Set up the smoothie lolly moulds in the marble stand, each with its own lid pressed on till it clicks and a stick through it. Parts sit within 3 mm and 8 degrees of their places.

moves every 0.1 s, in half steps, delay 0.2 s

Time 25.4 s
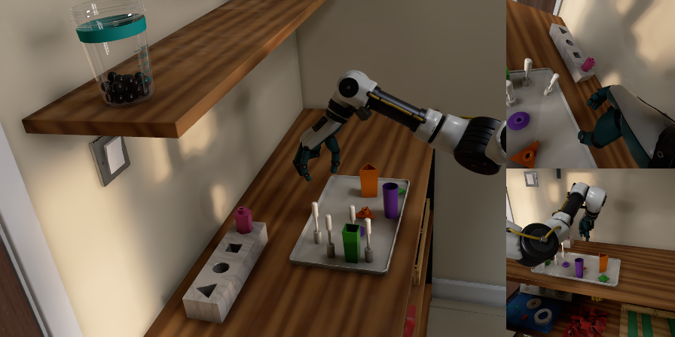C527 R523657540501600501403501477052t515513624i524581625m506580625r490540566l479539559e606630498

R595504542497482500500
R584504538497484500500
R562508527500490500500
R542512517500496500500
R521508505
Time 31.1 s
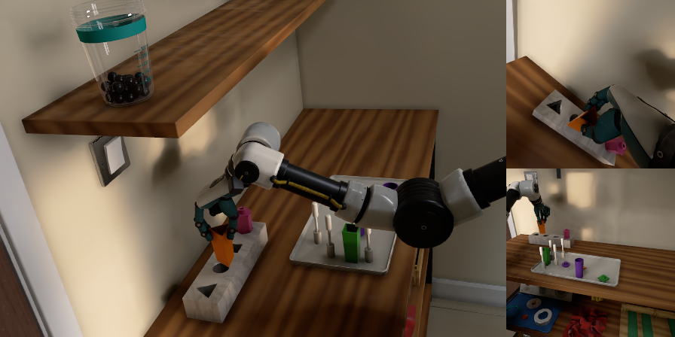C527 R459652472499600501404499529025t515526624i524568626m506566625r490543556l478541551e553626438

R479518471
R493514490
R499502496500500500500
hold
hold
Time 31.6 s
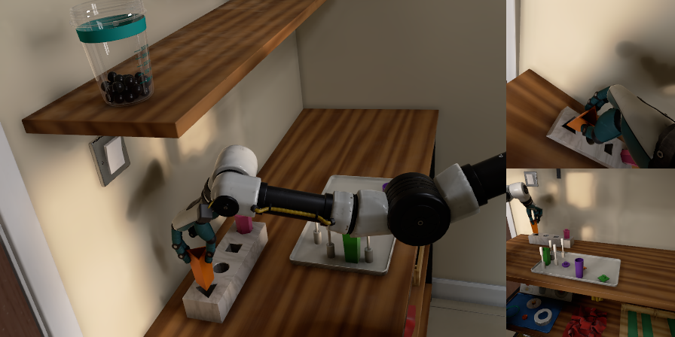C527 R452655463499600502406498535025t515526624i524568626m506566625r490543556l478541551e551622433

R505508496498500501500
R505524496497502502500
R506536498
R503540498
R503536498
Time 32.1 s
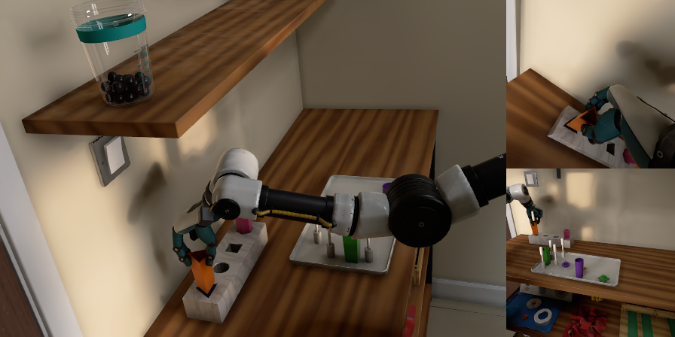C527 R452659463498600500407498536025t515526624i524568626m506566625r490543556l478541551e552624433

R502528499
R503520498
R502514496
R502508496
hold
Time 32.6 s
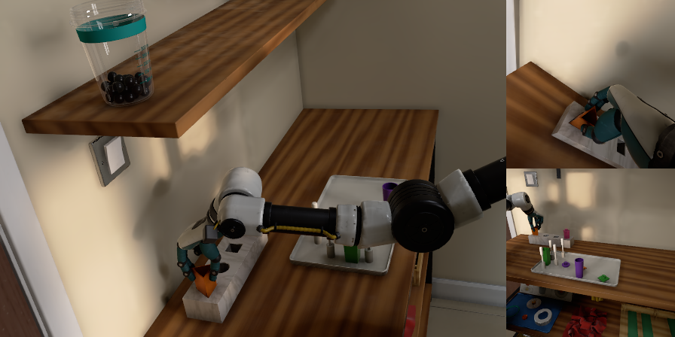C527 R452667463498600500407498536025t515526624i524568626m506566625r490543556l478541551e553626433

hold
Rt500509498i499495499m500496499
Rt500503500i500498500m500498500
Rt500499500i500501500m500501500
Rt500497500i500503500m500503500
Rt500495500i500505500m500505500
Rt500486499i500514499m500515499r500498504l500500503
Rt500489499i499512499m500514499r500499503l500499503
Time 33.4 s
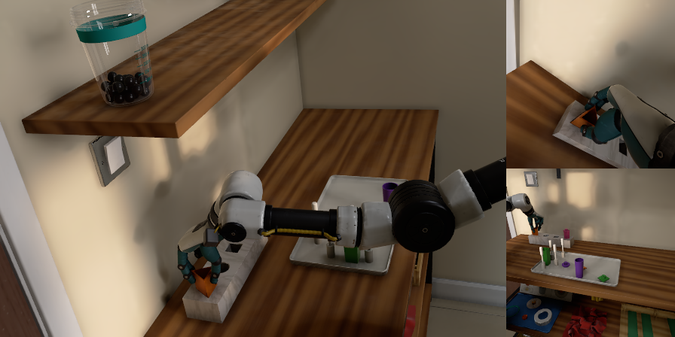C527 R452668463498600500407498536030t515524625i524570626m506568625r490543556l478541551e553626433

Rt500493500i500507500m500509500r500498507l501498506
Ri499500500m500502500r500500504
Ri500498500r500500504l500500503
Rm500499500r500500502l500500502
Rr500500502
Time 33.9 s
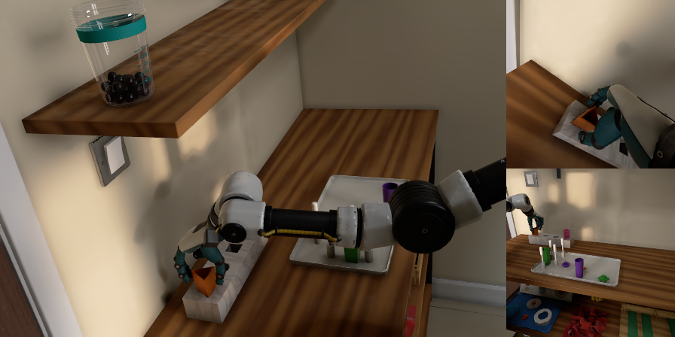C527 R452668463498600500407498536054t514513624i524582625m506582625r490541562l478539557e553626433

hold
Rr500500501l501500501
Rr500499501
R502494499
R502478499r500499501
R504456499
R511432502
R523424508500498500500
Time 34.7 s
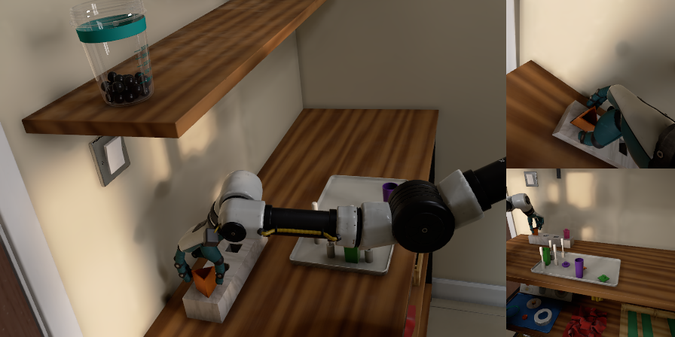C527 R452666463498600500407498536052t514513625i524580625m506581625r490540566l479539559e553626433

R538442519500488500500
R556470529502478499500
R574490540500468497500
R584494548499464498500
R592496552499464498500
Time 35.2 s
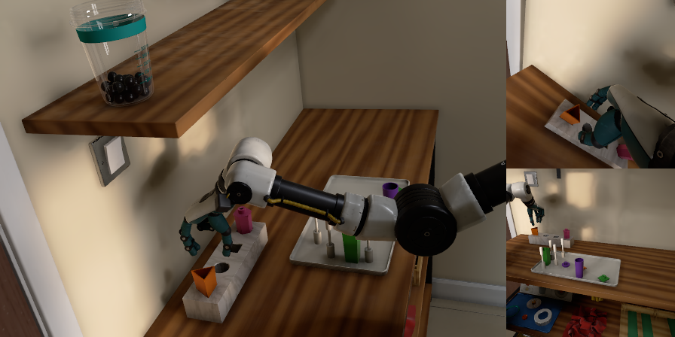C527 R461653468498600501403498526052t515513625i524580625m506581625r490540566l479539559e557633438

R595496552500464500500
R596496551500464500500
R598498553500464497500
R596498554500464497500
R597498556499462498500
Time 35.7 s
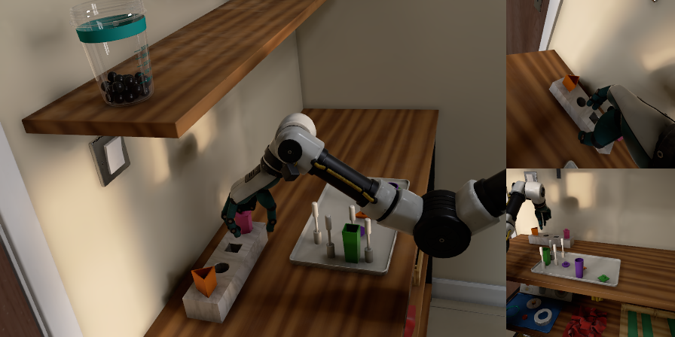C527 R485653482498600501400498494052t515513625i524580625m506581625r490540566l479539559e573645457

R597496556499462498500
R597496556499464498500
R599496554499464498500
R599496554497464500500
R597496556497464500500
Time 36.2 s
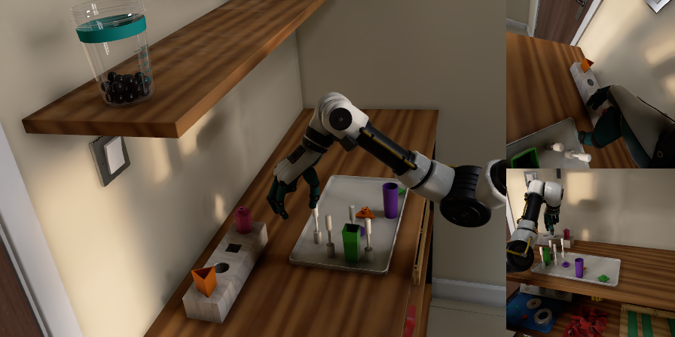C527 R509653497499600501407499462052t515513625i524580625m506581625r490540566l479539559e597644483

R594496555499464498500
R594496555499464498500
R597496556499464498500
R597496556497466500500
R593496554499466498500
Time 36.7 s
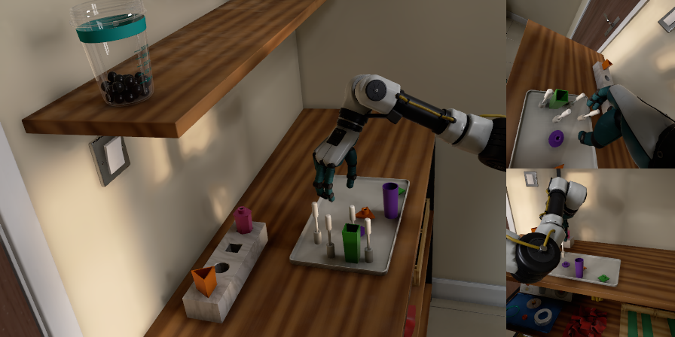C527 R534653512499600501425500434052t515513625i524580625m506581625r490540566l479539559e623627503

R584496548500464500500
R571500540500466500500
R563510536499474498500
R557522531499484498500
R538530519
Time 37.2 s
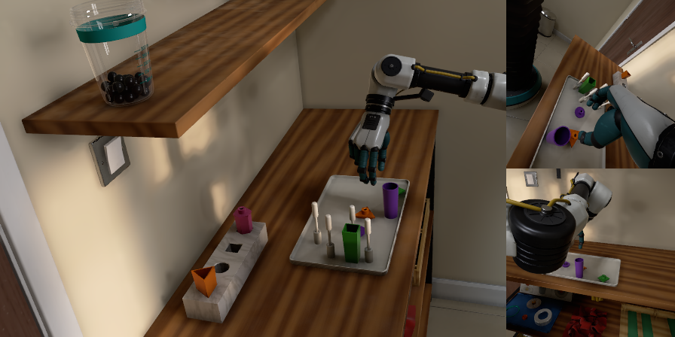C527 R553654524499600501447500415052t515513625i524580625m506581625r490540566l479539559e633613509

R520532508502498499500
R504522499
R500506497
hold
hold
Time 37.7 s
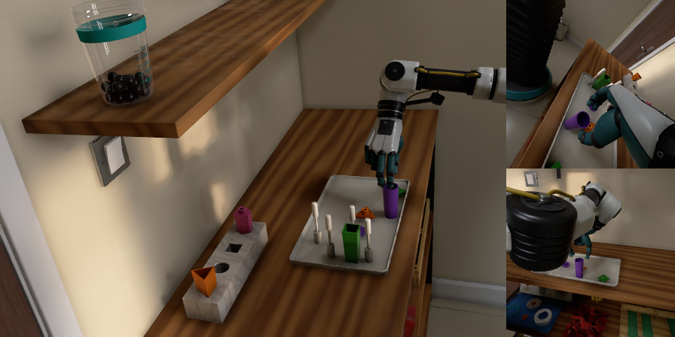C527 R561661529500600500453500412052t515513625i524580625m506581625r490540566l479539559e637610509

R500508497
R498518497499500498500
R498526497
R498528497t500505500i500495500m500495500
R500528497
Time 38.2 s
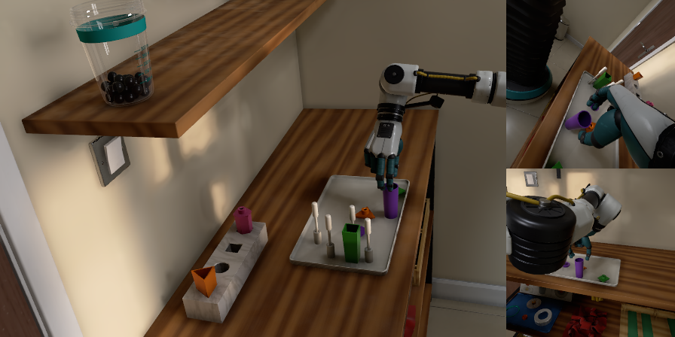C527 R561663529500600500453500412052t515513625i524580625m506581625r490540566l479539559e636613509

R502522496t500505500i500495500m500495500
R502512496t500505500i500495500m500495500
Ri500496500m500495500
Rt500504500i500496500m500495500
Rt500505500i500496500m500495500
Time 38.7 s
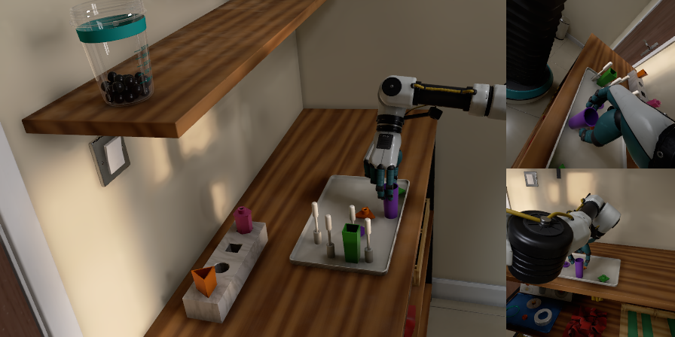C527 R561670529500600500453500412039t515519625i524573625m506574625r490540566l479539559e634618507

Rt500505500i500496500m500495500
R500494497t500500499i500499500m500498500
R500480497t501505499i500499500
R500466497t501510498i500497500m500497499r500500498l500500498
R502460499t501513497i499496499m500496498r500500497
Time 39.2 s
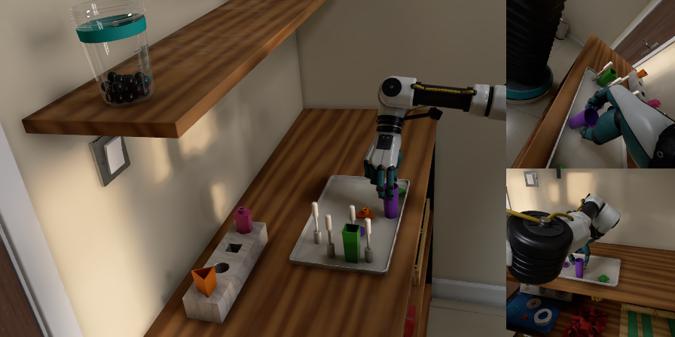C527 R561670528500600500453500412033t515522625i524570625m506569626r490540566l479539559e634618507

R500464497i499495499m500495498l501500497
R500476497t501512498i499493498m500493498r500500497
R500488497r500500497l501501498
Rl500500498
Rr500500497l500500498
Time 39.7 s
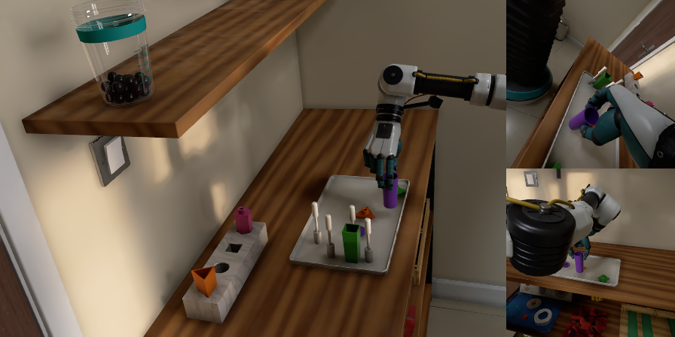C527 R561662529500600500453500412031t515524624i524570625m506569625r490540563l479540556e635613509

R498496497
R488486497m500494498r500501497l500501498
R474476494500502500500
R450476492500512500500
R427482488500522500500r500501498l500501498
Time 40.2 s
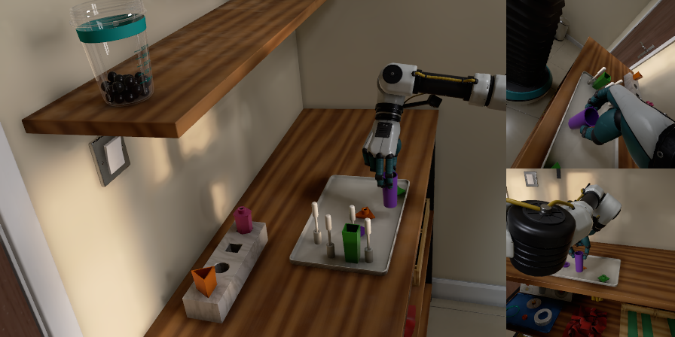C527 R559661529500600500453500412031t515523625i524569625m506569625r490540558l478540553e632615508

R407488488500528500500
R392488487501530502500
R388488485501528502500r500502499
R387488483501528502500
R389490479501530502500
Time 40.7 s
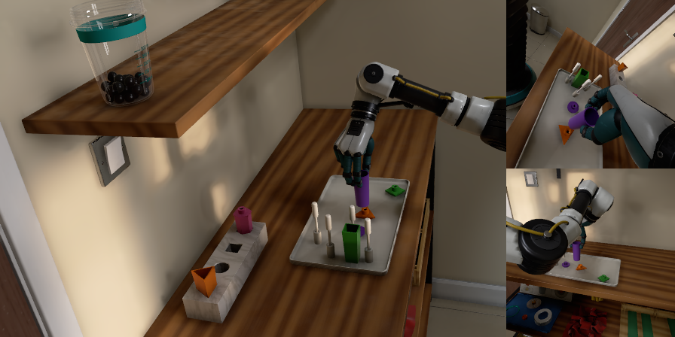C527 R540658526500600499438499422031t515524625i524569625m506569625r490541556l478542551e616627503

R390490474501530502500
R392488467503530500500
R396488459503530500500
R400490451501530502500
R403490444501530502500
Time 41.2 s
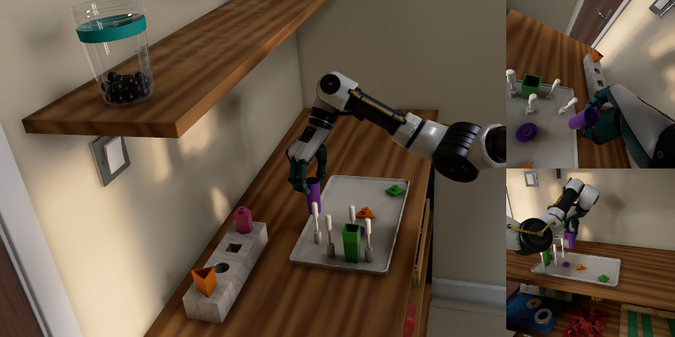C527 R508655519500600499418499443031t515523625i524569625m506569625r490543556l478542551e583630487

R408490438503530500500
R411490431503532500500
R416490425501530502500
R421490422502530503500
R421490419502530503500
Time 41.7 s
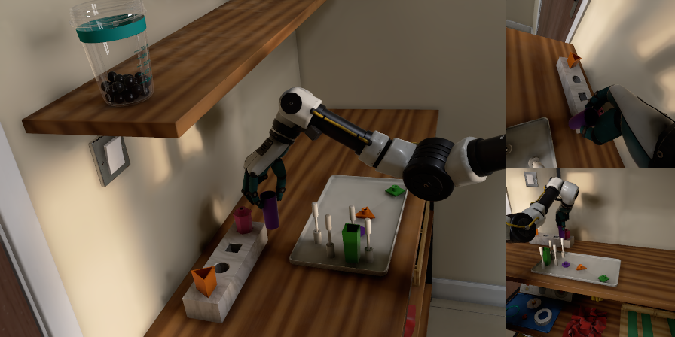C527 R486653506500600499407499464031t515524625i524569625m506569625r490543556l478542551e570629474

R423490418501530502500
R430492427501528502500
R443498438501526502500
R460508455501516502500
R474514472
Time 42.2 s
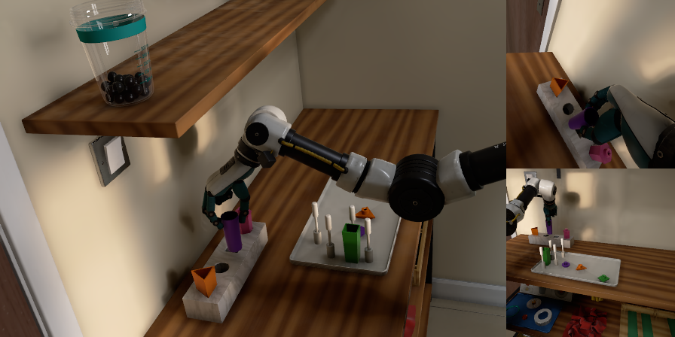C527 R466652486498600499401498489031t515523625i524569625m506569625r490543556l478542551e558626455

R488510487
R497502492500500500500
hold
R503496498
hold
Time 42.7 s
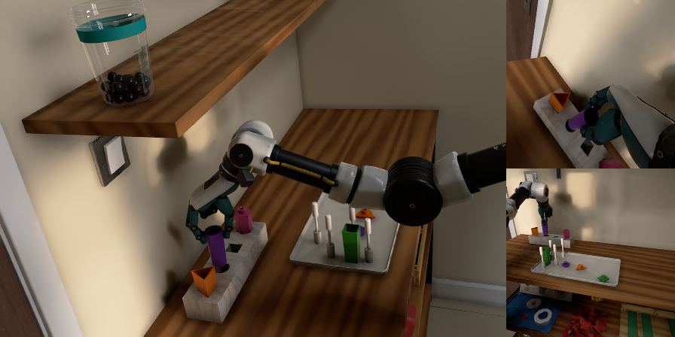C527 R459654479498600500400498497031t515523625i524569625m506569625r490543556l478542551e554624449

hold
hold
R504498499
hold
R503496498
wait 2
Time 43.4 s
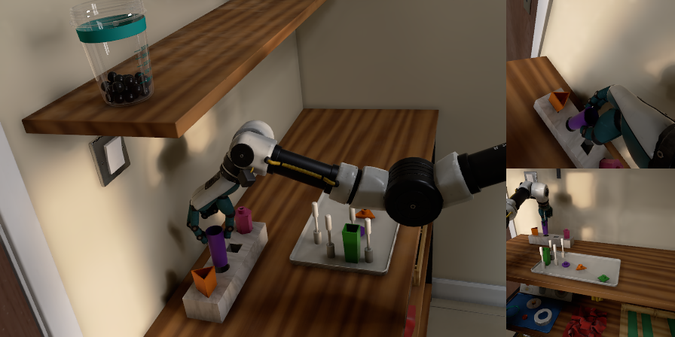C527 R459654480498600500400498497031t515523625i524569625m506569625r490543556l478542551e555624450

R500510497503500500500
R500524497504500499500
R502536496
R502536496
R502534496501500502500
R500528497
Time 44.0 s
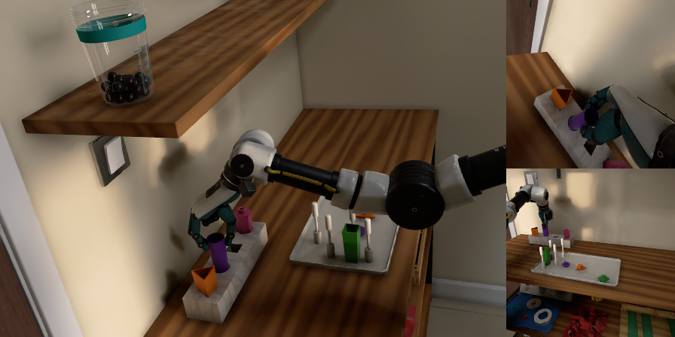C527 R459660480499600501400499497031t515523625i524569625m506569625r490543556l478542551e555625449

R502520499
R503514498
R503506498
hold
hold
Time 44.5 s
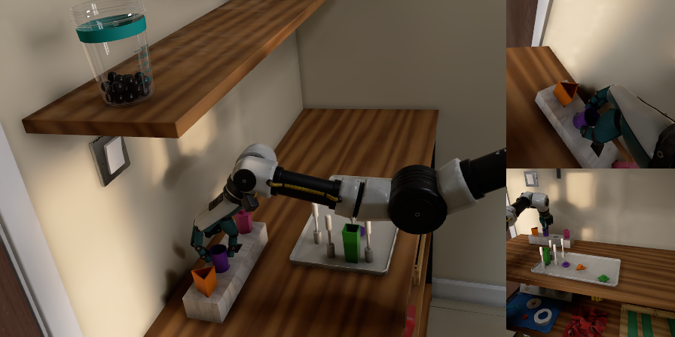C527 R459667480498600502400498497030t515524625i524569625m506569625r490543556l478542551e556628449

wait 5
Rt500506499i500497500m500497499
Rt500501500i500499500m500499500
R502496496t500498500i500502500m500502500
Rt500496500i500504500m500504500
R502496496t500490500i500511500m500511500r500499502l500499501
Rm500511500r500497503l501497503
Rt500494500i500506500m500507500r500498506l501498505
